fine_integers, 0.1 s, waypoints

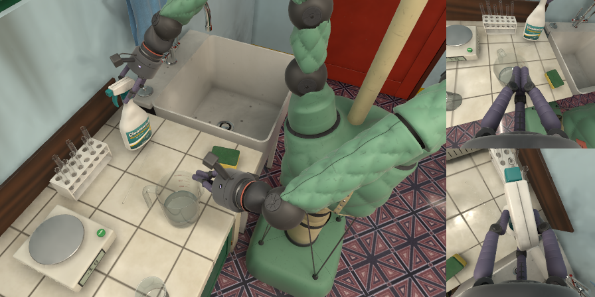R 243 -663 234, 45 -43 -78, 2 -87 49, 42. L 427 -326 251, -26 -84 -47, -83 -5 55, 2. Camera 776 -122 865, -57 -24 -78, -40 92 1
24273,-66275,23378,25717,1899,6000,4224,42739,-32640,25096,17194,-11794,3651,193

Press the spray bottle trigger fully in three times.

24248,-66225,23796,25687,1970,6094,3302,42717,-32640,25105,17193,-11796,3653,0
